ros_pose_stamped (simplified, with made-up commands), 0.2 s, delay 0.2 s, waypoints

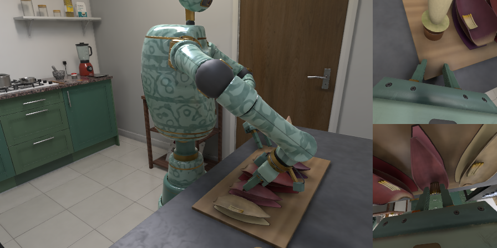R 266 -435 54, -54 31 -78, -48 -88 -1, 26. L 365 -71 27, 34 -55 -76, -85 -53 0, 40. Base. Camera 177 -1156 512, -14 93 -34, 99 13 -4
right_pose: {position: {x: 0.2658, y: -0.4347, z: 0.0540}, orientation: {x: -0.915, y: 0.233, z: 0.316, w: 0.088}}
right_gripper: {position: 0.0259}
left_pose: {position: {x: 0.3651, y: -0.0708, z: 0.0268}, orientation: {x: 0.820, y: -0.456, z: 0.303, w: 0.169}}
left_gripper: {position: 0.0399}
base: {forward: 0.0000, left: 0.0000, turn_left: 0.000}

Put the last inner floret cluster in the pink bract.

right_pose: {position: {x: 0.2767, y: -0.4413, z: 0.0380}, orientation: {x: -0.915, y: 0.233, z: 0.316, w: 0.089}}
right_gripper: {position: 0.0246}
left_pose: {position: {x: 0.3643, y: -0.0711, z: 0.0220}, orientation: {x: 0.825, y: -0.451, z: 0.298, w: 0.167}}
base: {forward: 0.0001, left: -0.0003, turn_left: 0.000}
